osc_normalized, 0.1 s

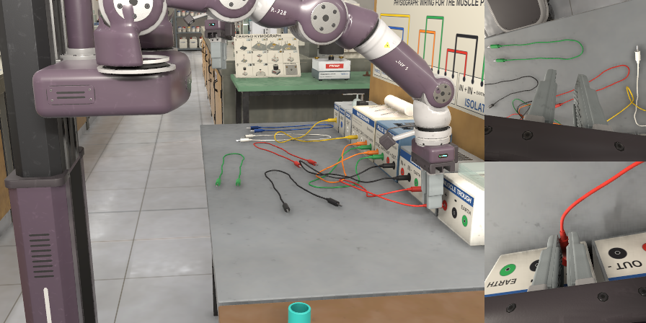R 627 -134 832, 8 0 -100, 1 100 0, 11. L 240 470 1048, -1 -19 -98, 42 89 -17, 24. Base. Camera 140 -1134 1217, 10 96 -28, 99 -10 -1

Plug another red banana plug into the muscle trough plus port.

[0.020, 0.000, 0.001, 0.000, 0.000, 0.000, 1.00, -0.002, -0.001, 0.001, 0.000, 0.000, 0.000, 0.49, 0.000, 0.000, 0.000]
